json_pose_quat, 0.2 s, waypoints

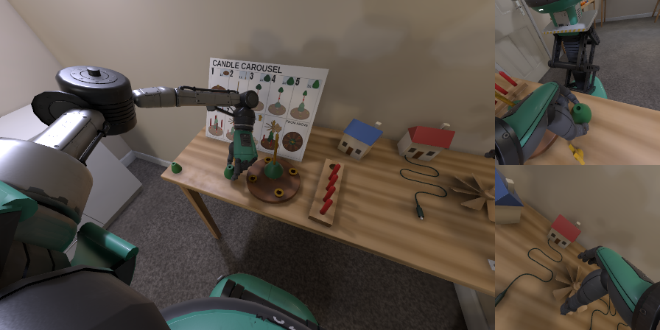R 583 -419 132, 0 -1 -100, 100 0 0, 96, tips 15 -12 123, 21 106 124, 4 107 125, -13 107 122, -28 104 102. L 417 231 47, -27 31 -91, 76 65 0, 27, tips 15 -17 124, 15 -74 125, 6 -44 64, -10 -41 57, -22 -42 52. Base. Head 23 42. Camera 139 32 472, 58 29 -76, 38 -92 -6
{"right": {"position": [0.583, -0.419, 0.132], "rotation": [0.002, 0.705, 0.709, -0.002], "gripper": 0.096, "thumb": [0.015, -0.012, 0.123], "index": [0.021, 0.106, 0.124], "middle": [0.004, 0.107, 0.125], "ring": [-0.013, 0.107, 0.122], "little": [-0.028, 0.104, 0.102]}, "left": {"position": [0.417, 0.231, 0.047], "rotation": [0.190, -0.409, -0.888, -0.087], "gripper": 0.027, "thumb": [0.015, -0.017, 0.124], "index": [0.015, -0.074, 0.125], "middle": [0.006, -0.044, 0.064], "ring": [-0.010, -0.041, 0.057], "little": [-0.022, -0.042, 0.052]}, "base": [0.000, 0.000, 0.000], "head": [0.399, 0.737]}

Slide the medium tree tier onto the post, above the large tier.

{"right": {"middle": [0.004, 0.106, 0.125]}, "left": {"position": [0.422, 0.219, 0.084], "rotation": [0.192, -0.379, -0.902, -0.080], "gripper": 0.012, "thumb": [0.016, -0.030, 0.122], "index": [0.016, -0.060, 0.122], "middle": [0.006, -0.045, 0.063], "ring": [-0.011, -0.042, 0.056], "little": [-0.021, -0.042, 0.052]}}
